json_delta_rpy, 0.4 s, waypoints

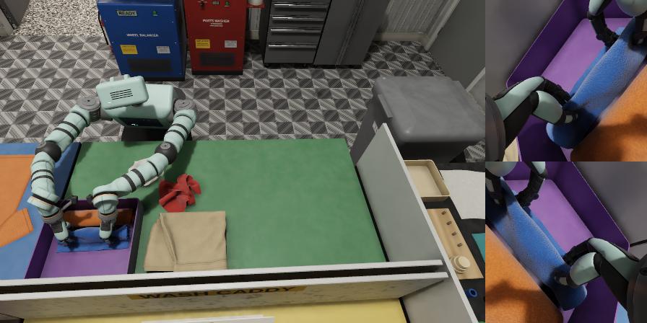R 765 -143 850, -24 -2 -97, 95 22 -24, 18, tips 13 24 105, 18 54 105, 3 55 105. L 758 5 851, -21 -1 -98, -97 9 21, 16, tips 13 -25 105, 18 -54 105, 4 -54 106. Base. Camera 1176 460 1953, -58 3 -81, -1 100 5

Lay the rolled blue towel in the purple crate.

{"right": {"position": {"x": 11.6, "y": 1.3, "z": 1.6}, "rotation": {"roll": 0.8, "pitch": -8.6, "yaw": -0.1}, "grip": 0.41, "thumb": {"thumb_x": -0.1, "thumb_y": -8.8, "thumb_z": 0.0}, "index": {"index_x": 0.0, "index_y": 8.4, "index_z": 0.0}, "middle": {"middle_x": 0.0, "middle_y": 8.4, "middle_z": 0.0}}, "left": {"position": {"x": 10.5, "y": 1.5, "z": 1.2}, "rotation": {"roll": 0.1, "pitch": -8.4, "yaw": 0.0}, "grip": 0.40, "thumb": {"thumb_x": 0.0, "thumb_y": 9.5, "thumb_z": 0.1}, "index": {"index_x": 0.0, "index_y": -8.6, "index_z": 0.0}, "middle": {"middle_x": 0.0, "middle_y": -9.6, "middle_z": -0.1}}, "base": {"forward": 0.0, "left": -0.1, "turn_left": 0.0}}
